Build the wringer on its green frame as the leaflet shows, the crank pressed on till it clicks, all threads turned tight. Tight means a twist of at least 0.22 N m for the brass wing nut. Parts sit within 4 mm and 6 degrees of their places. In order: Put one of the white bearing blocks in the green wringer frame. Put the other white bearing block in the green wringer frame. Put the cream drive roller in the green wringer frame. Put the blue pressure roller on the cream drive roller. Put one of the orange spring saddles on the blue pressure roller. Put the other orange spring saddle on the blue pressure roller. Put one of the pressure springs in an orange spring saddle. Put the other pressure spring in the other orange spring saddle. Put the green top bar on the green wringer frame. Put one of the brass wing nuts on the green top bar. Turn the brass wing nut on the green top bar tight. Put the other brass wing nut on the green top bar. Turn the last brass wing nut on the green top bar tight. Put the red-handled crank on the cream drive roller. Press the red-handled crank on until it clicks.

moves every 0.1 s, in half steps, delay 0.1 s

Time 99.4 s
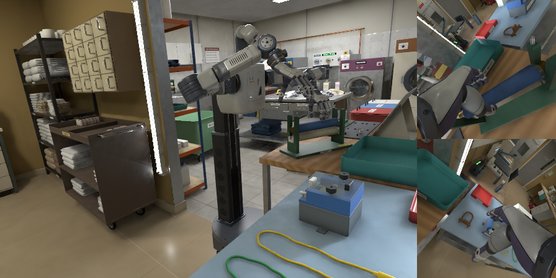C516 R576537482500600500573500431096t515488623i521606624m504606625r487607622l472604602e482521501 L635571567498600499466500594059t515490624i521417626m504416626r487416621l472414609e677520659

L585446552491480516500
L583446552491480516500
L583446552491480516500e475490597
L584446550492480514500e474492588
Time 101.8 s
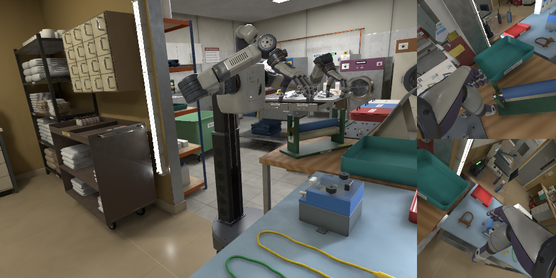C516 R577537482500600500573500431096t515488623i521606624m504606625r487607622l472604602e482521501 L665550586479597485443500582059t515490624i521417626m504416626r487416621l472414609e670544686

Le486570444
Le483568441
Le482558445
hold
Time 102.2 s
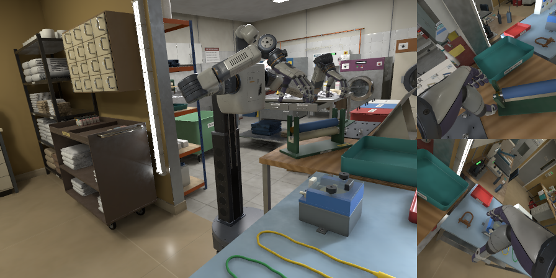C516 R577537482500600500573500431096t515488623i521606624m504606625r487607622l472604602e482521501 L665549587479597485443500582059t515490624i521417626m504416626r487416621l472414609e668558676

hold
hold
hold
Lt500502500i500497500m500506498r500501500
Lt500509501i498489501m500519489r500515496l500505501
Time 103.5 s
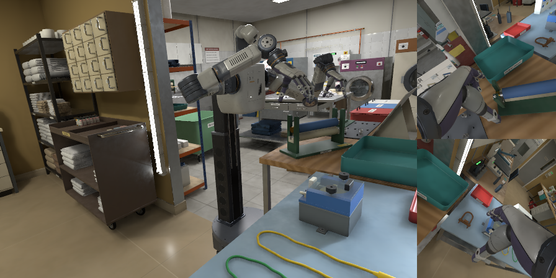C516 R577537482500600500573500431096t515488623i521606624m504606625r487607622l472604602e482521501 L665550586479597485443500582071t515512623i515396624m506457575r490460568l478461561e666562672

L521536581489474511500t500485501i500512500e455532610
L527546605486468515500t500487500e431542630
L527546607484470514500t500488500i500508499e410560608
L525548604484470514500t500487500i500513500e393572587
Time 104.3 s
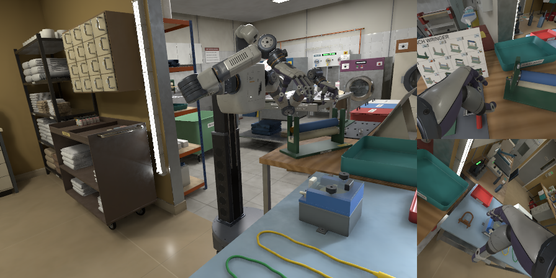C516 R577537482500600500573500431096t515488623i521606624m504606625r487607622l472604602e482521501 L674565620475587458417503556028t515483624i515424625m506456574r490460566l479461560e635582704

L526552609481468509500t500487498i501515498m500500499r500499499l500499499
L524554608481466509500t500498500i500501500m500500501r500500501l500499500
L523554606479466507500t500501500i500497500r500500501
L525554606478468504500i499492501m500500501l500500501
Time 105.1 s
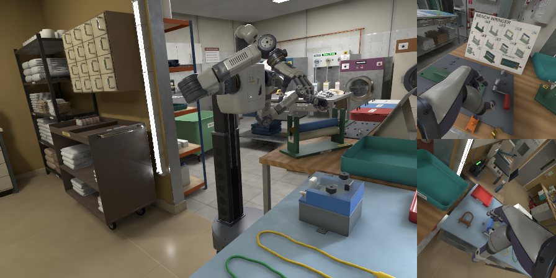C516 R577537482500600500573500431096t515488623i521606624m504606625r487607622l472604602e482521501 L684585663495568427401505512026t515481624i515424625m506457575r490460566l479461560e593597702

L521552603480468499500
L522550601480468497500
L522552601480468497500
L523552604479468494500
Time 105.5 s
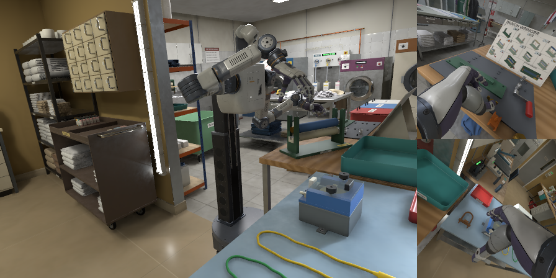C516 R577537482500600500573500431096t515488623i521606624m504606625r487607622l472604602e482521501 L689594684513557419401506489026t515481624i515424626m506457575r490460566l479461560e587600696

L521550597481470495500
L514532564487480496500
L507514527
L503500503501498498500
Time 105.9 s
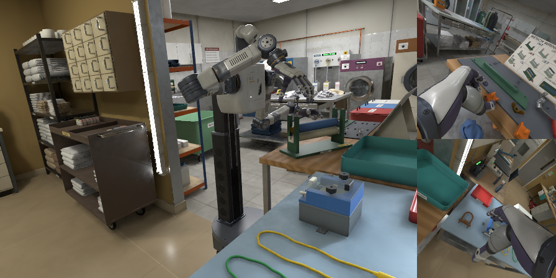C516 R577537482500600500573500431096t515488623i521606624m504606625r487607622l472604602e482521501 L694603702531545416405507469026t515481624i515424626m506457575r490460566l479461560e588601693

hold
hold
L503520488495500505500
L508538479491502510500
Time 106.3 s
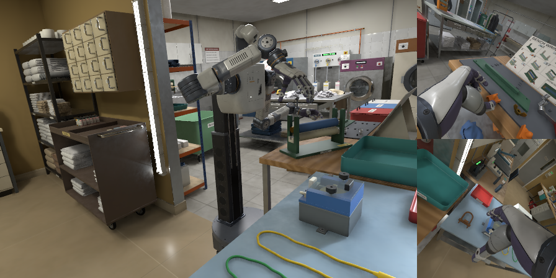C516 R577537482500600500573500431096t515488623i521606624m504606625r487607622l472604602e482521501 L694603703532544416405508468026t515481624i515424626m506457575r490460566l479461560e588601693

L511544476491502510500
L510534480495502505500
L507528483
L506524487498500501500
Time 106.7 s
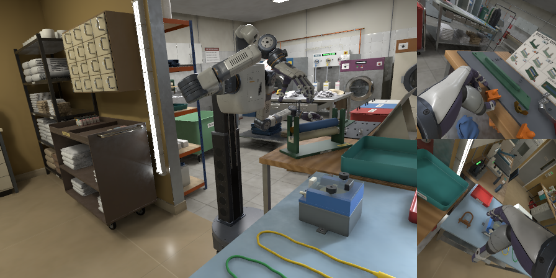C516 R577537482500600500573500431096t515488623i521606624m504606625r487607622l472604602e482521501 L696610698528541413405501469026t515481624i515424626m506457575r490460566l479461560e590602691

L504516493
L501506496500500500500
hold
hold
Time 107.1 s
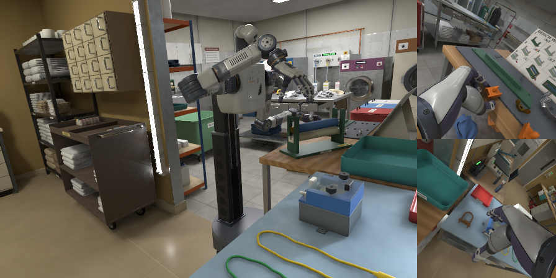C516 R577537482500600500573500431096t515488623i521606624m504606625r487607622l472604602e482521501 L697614697528541413405500469026t515481624i515424626m506457575r490460566l479461560e590602689

hold
Lt500495500i500505500
hold
Lt500495500i500506500
Lt500496500i500506500
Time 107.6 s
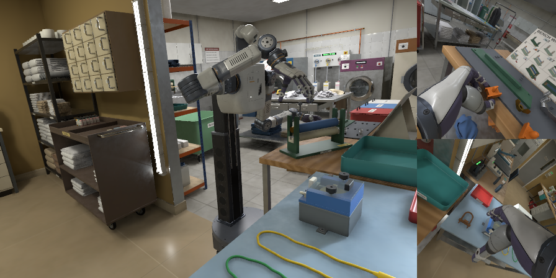C516 R577537482500600500573500431096t515488623i521606624m504606625r487607622l472604602e482521501 L697614697528541413405500469020t515477624i515428626m506457574r490460566l479461560e590602689

Lt500497500i500506500
Lt500497500i500506500
Lt499496500i500506500
Li500506500
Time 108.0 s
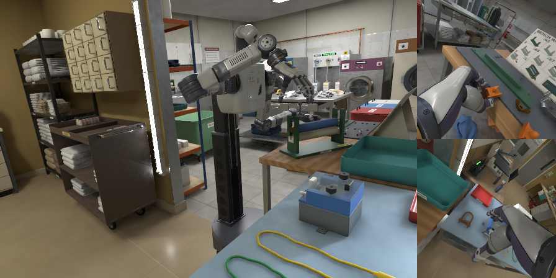C516 R577537482500600500573500431096t515488623i521606624m504606625r487607622l472604602e482521501 L697614697528541413405500469013t515474624i515435626m506457574r490460566l479461560e590602689

Lt500496499i501506498m500500499r500500499
Lt501488496i502513495m500500497r500500497l500500498
Lt502480493i503520492
Lt502478493m500500497r500500497l501500497
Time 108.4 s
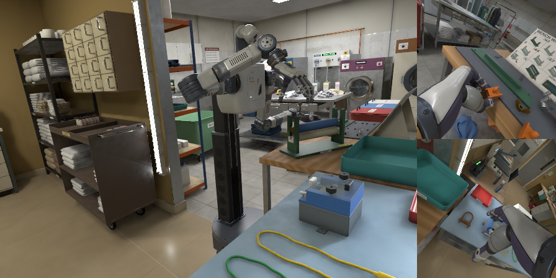C516 R577537482500600500573500431096t515488623i521606624m504606625r487607622l472604602e482521501 L697614697528541413405500469011t515473624i515438625m506456573r490460564l479461559e590602689

L500494500i503519493m500500497r500500497
L500482500m500500497l501499497
L500464500m500500497r500500497
L500446500m500500497l500500498
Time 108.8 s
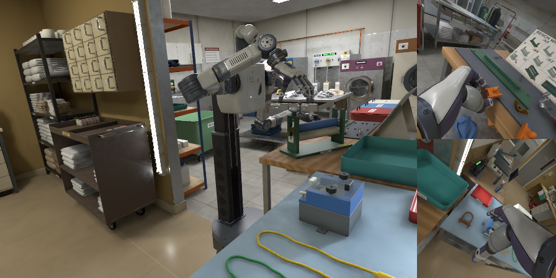C516 R577537482500600500573500431096t515488623i521606624m504606625r487607622l472604602e482521501 L697611697528541413405500469011t515472624i515438625m506456569r491460561l479460555e590602690

L500450500m500500497r499500497l500500498
L500472500e505500504
Lm500500497r500499498l500499498
hold
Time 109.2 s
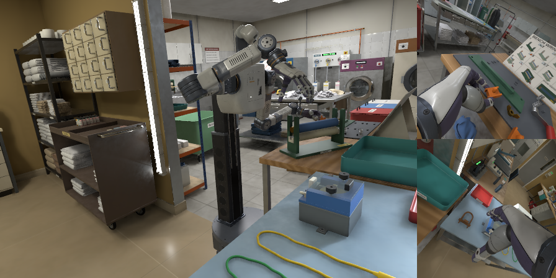C516 R576537482500600500573500431096t515488623i521606624m504606625r487607622l472604602e482521501 L697604697528541413405500469011t515472624i515438625m507456566r490460558l479460553e590601692

hold
Lt503479494m500499498r499499499l500499499
L499500502
hold
L501500502r500498499l500500499
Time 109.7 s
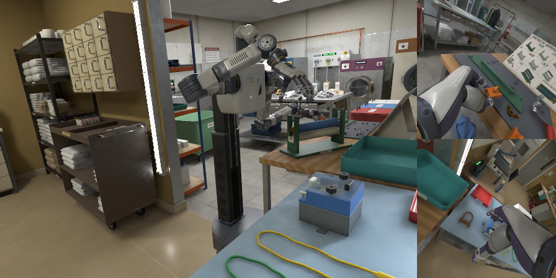C516 R577537482500600500573500431096t515488623i521606624m504606625r487607622l472604602e482521501 L697604697528541413405500469011t515472624i515438625m507455563r490459557l478458552e590602691

hold
L499500502
hold
hold
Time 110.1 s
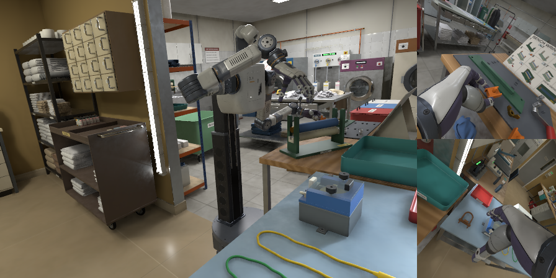C516 R577537482500600500573500431096t515488623i521606624m504606625r487607622l472604602e482521501 L697604697528541413405500469011t516472624i515438625m507455562r490457556l478458551e590602692

L516468471504500501500
L533436441507500504500
L542416424510500503500
L542416424510500503500
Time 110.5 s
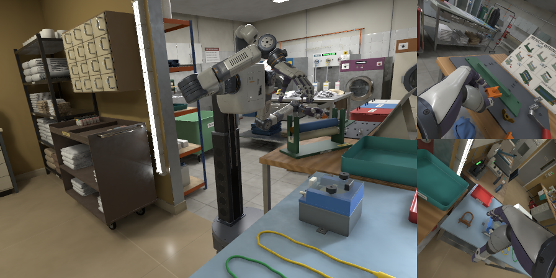C516 R577536482500600500573500431096t515488623i521606624m504606625r487607622l472604602e482521501 L700598692528543414405500469011t516472624i515438625m507455562r490457556l478458551e592602692

L541416426510500503500
L541418426510500503500e563492505
L539418426508500502500
L539418426507500504500
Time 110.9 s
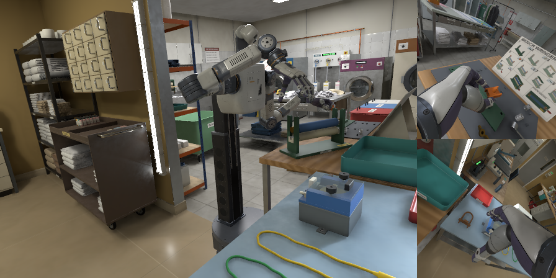C516 R577537482500600500573500431096t515488623i521606624m504606625r487607622l472604602e482521501 L708581677527550417405500469011t516472624i515438625m507455562r490457556l478458551e602600694

L541418426509500505500
L541418428510500503500
L541416426510500503500
L541416426510500503500
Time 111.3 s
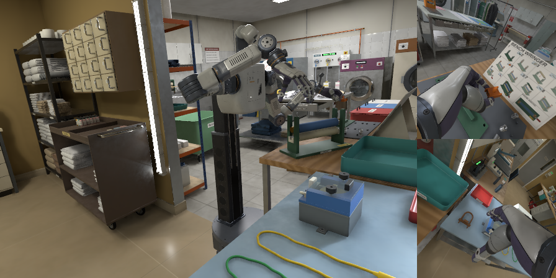C516 R577537482500600500573500431096t515488623i521606624m504606625r487607622l472604602e482521501 L716565662525555421405499469011t516472624i515438625m507455562r490457556l478458551e619595696

L541418426510498503500
L538424431508498502500
L524450457
L509480484502500501500
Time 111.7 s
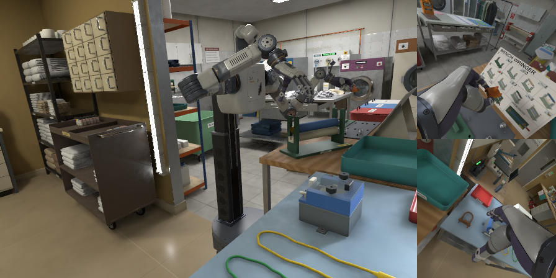C516 R577537482500600500573500431096t515488623i521606624m504606625r487607622l472604602e482521501 L724549647525561424405499469011t516472624i515438625m507455562r490457556l478458551e639584696

hold
hold
L500500500
B500497500
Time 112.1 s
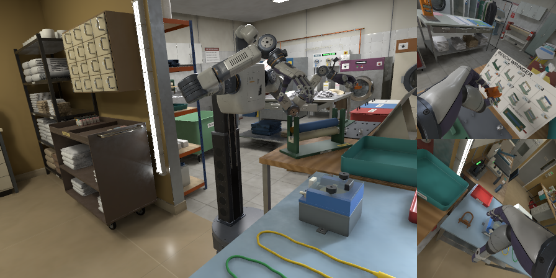C516 R577537482500600500573500431096t515488623i521606624m504606625r487607622l472604602e482521501 L726546645525562425405499468011t516472624i515438625m507455562r490457556l478458551e642582696

B500489500
B499476500
B499464500
B499452500
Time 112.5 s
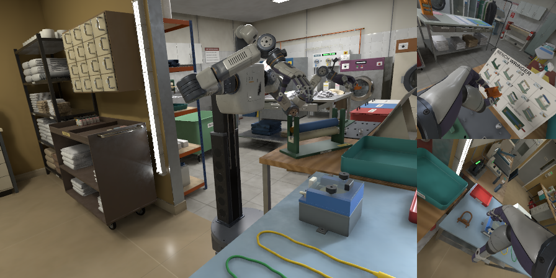C516 R574536480500600500573500431096t515488623i521606624m504606625r487607622l472604602e479521498 L724547643524561425405499469011t516472624i515438625m507455562r490457556l478458551e639582693

B499444500
B499437500
B499434500
B499433500
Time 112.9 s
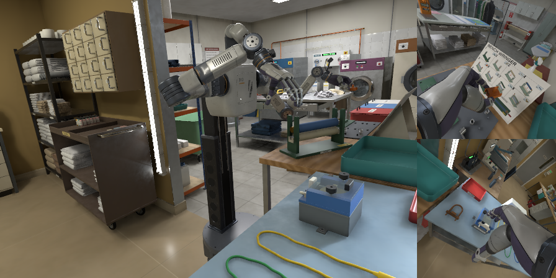C516 R558537463500600500573500431096t515488623i521606624m504606625r487607622l472604602e463521482 L707546626524561425405499469011t516472624i515438625m507455562r490457556l478458551e623582677

B499436500
B499439500
B499446500
B499456500
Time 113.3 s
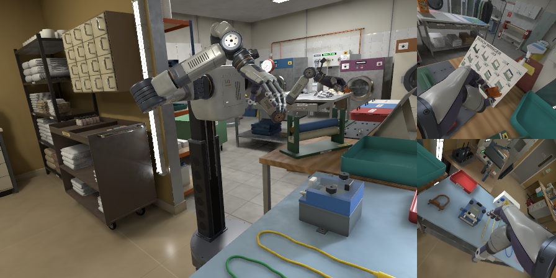C516 R538537443500600500573500431096t515488623i521606624m504606625r487607622l472604602e444521462 L688546606525561425405500468011t516472624i515438625m507455562r490457556l478458551e604582657

B500465500
B500478500
B499490500
hold
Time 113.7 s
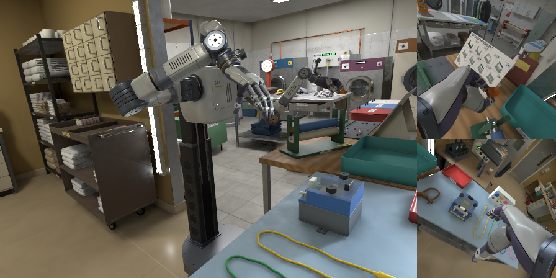C516 R527537431500600500573500431096t515488623i521606624m504606625r487607622l472604602e433521451 L677546595525562425405500468011t516472624i515438625m507455562r490457556l478458551e593582646

hold
Lt501479493
hold
hold
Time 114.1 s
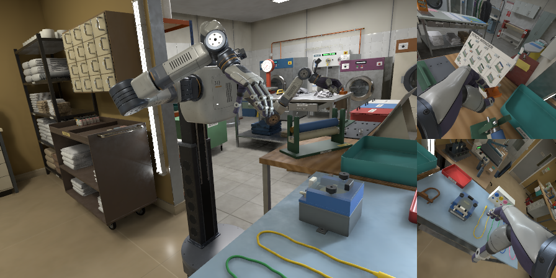C516 R528536432500600500573500431096t515488623i521606624m504606625r487607622l472604602e433521451 L677547596524561425405499468011t516472624i515438625m507455562r490457556l478458551e593582646

hold
hold
hold
hold
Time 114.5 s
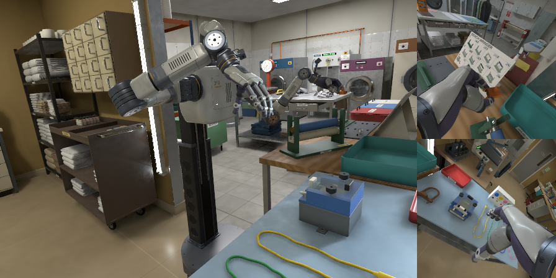C516 R527537432500600500573500431096t515488623i521606624m504606625r487607622l472604602e433521451 L677546595525561425405500469011t515472624i515437625m507455562r490457556l478458551e593582646

hold
L475522470504500501500
L451546443508500502500
L444564433508500502500
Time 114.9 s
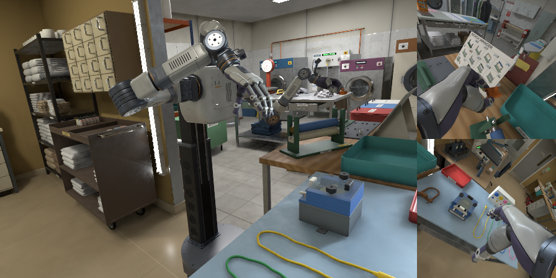C516 R528537432500600500573500431096t515488623i521606624m504606625r487607622l472604602e433521451 L675547593524562425405500468011t515472624i515437625m507455562r490457556l478458551e592582645

L455564446506500502500
L473542470503500503500
L491516489
hold
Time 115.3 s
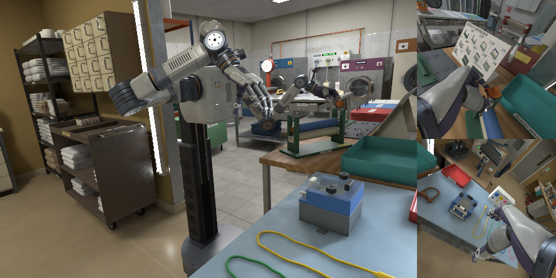C516 R527537431500600500573500431096t515488623i521606624m504606625r487607622l472604602e433521451 L666559582524566428405499468011t515472624i515437625m507455562r490457556l478458551e585589642

hold
hold
hold
hold
hold
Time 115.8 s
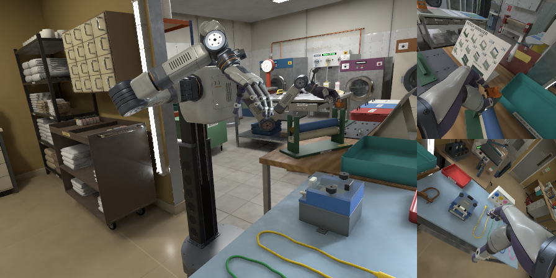C516 R528537432500600500573500431096t515488623i521606624m504606625r487607622l472604602e433521451 L666559582523566428405499468011t515472624i515437625m507455562r490457556l478458551e585589642

hold
L500508500498498499500
L500516500497498497500
L500518500497498497500
L500516500
L500520500t503479493
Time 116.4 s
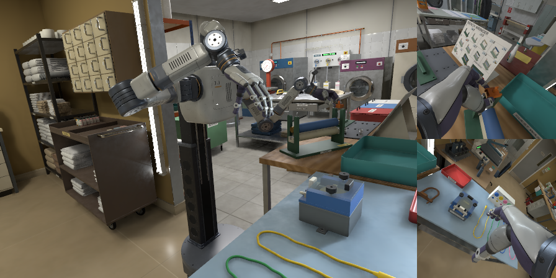C516 R528537432500600500573500431096t515488623i521606624m504606625r487607622l472604602e433521451 L666562582525564428405500467011t515472624i515437625m507455562r490457556l478458551e582591642

L500530500
L500546500501500496500
L502556501502500492500
L500548500503500490500
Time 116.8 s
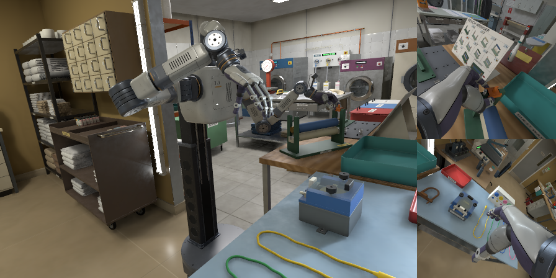C516 R528537432500600500573500431096t515488623i521606624m504606625r487607622l472604602e433521451 L666568582526564428406501467011t515472624i515437625m507455562r490457556l478458551e578594641

L500532500505500489500
L500522500
L500514500
L502508501496498507500
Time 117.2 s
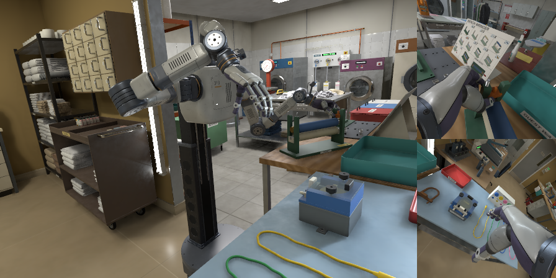C516 R527537432500600500573500431096t515488623i521606624m504606625r487607622l472604602e433521451 L666575582529564429406507468011t516472624i515437625m507455562r490457556l478458551e571597641

L504502501494498515500
L504500501496500513500
hold
L502500501499500502500
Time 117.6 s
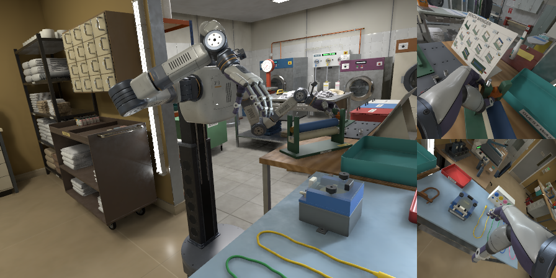C516 R528537432500600500573500431096t515488623i521606624m504606625r487607622l472604602e433521451 L667576582525564428406500467011t516472624i515437625m507455562r490457556l478458551e572596641

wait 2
Lt501489497i502510497
Lt501500500i500500501
L500500500t500502500i500498500
Lt500504500i500496500
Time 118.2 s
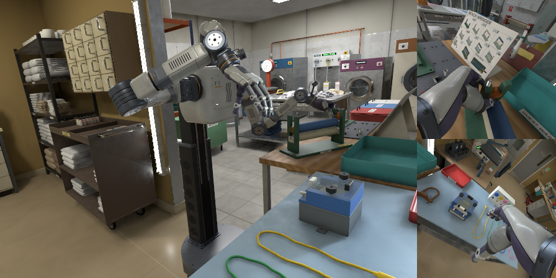C516 R528537432500600500573500431096t515488623i521606624m504606625r487607622l472604602e433521451 L667576582525564428406499467013t515474624i515436626m507455562r490457556l478458551e573596641

Lt500506500i500492499m500500502r500501502l500501501
Lt500507500m500503504r500503503l501503503
Lm500500507r500501505l501502505
Lt499508501m500500506r500501503
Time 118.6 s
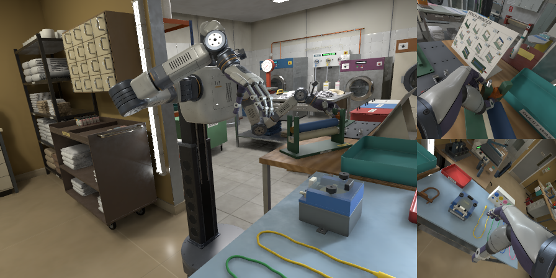C516 R528537432500600500573500431096t515488623i521606624m504606625r487607622l472604602e433521451 L667576583525564428406499467017t516475623i515429625m507457565r490459558l478461553e573596641

L496494505m500500506r500500502l500500502e501496511
L492486514t499508501m500500505r500500502l500499503
L488474530t499505501r500500502
L487466548t500498500r500500502
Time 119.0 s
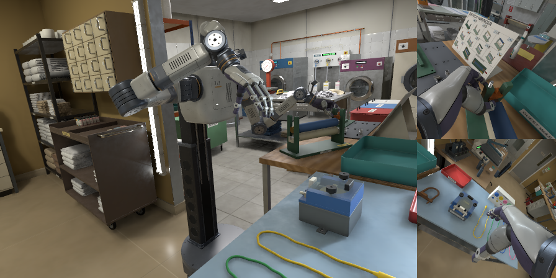C516 R528537432500600500573500431096t515488623i521606624m504606625r487607622l472604602e433521451 L666574584525564428406499467025t515482624i515428625m507457573r490459562l478460557e573596642

L491478570498496499500t501496500r500500502l500500501
L498506591494492498500r500500502
L502532604494488498500t500498500r500500502
L505542609495488496500l501501501
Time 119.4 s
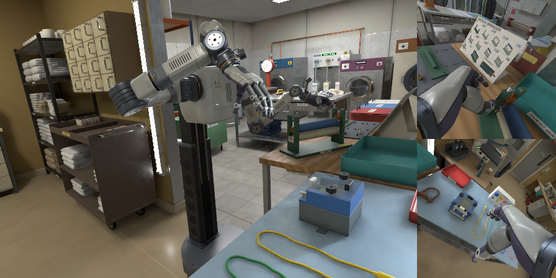C516 R528537432500600500573500431096t515488623i521606624m504606625r487607622l472604602e433521451 L665572600528562427407499464022t515479624i515428625m507456574r490459564l478460558e569595648

L508542608495488496500r500501501
L508546608493486496500
L508544608493486496500
L507544610493486496500
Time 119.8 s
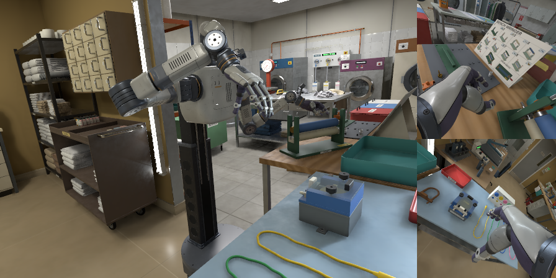C516 R528537432500600500573500431096t515488623i521606624m504606625r487607622l472604602e433521451 L666581622536558427410500455022t515479624i515428625m507456574r490460566l479461559e557596651

L507542610495488496500
L507544610495488496500
L508544608495486496500
L506544607495486496500
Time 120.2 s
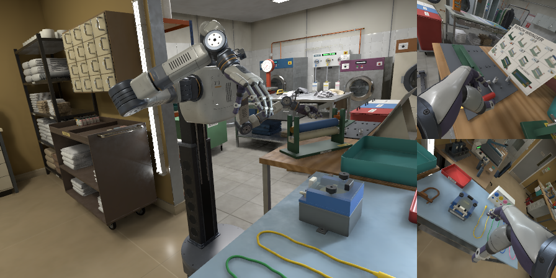C516 R528537432500600500573500431096t515488623i521606624m504606625r487607622l472604602e433521451 L668589644543554428414500448022t515479624i515428625m507456574r490460566l479461559e550596654

L506544607495486496500
L508542606495488495500
L508544608493486494500
L508542608495486495500
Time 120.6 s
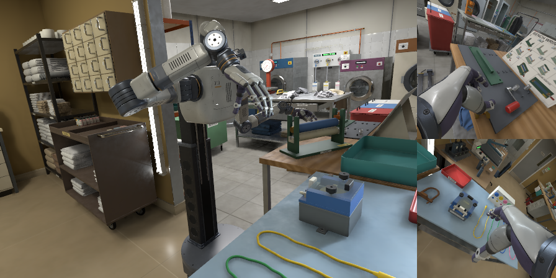C516 R528537432500600500573500431096t515488623i521606624m504606625r487607622l472604602e433521451 L669598666552550430419500441022t515479624i515428625m507456574r490460566l479461559e549594656

L506534585497490497500
L503518542498494499500
hold
hold
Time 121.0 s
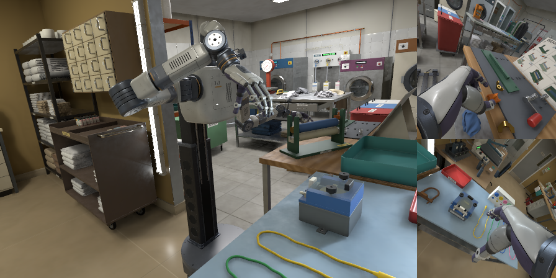C516 R528537432500600500573500431096t515488623i521606624m504606625r487607622l472604602e433521451 L670603680557547432423500436022t515479624i515428625m507456574r490460566l479461559e552593658

hold
L507518491t500503500i500497501
L514534485499500498500
L515540481
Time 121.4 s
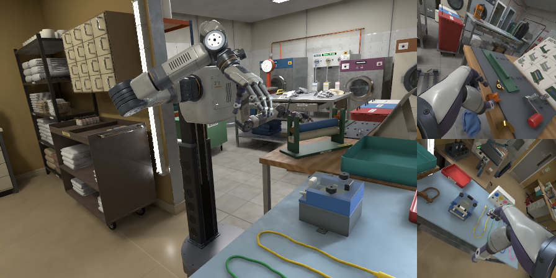C516 R527537432500600500573500431096t515488623i521606624m504606625r487607622l472604602e433521451 L671605679557547432423500436024t515480624i515426625m507456574r490460566l479461559e552593658

L512534485i500499500
L509526488
L509522488
L506514493
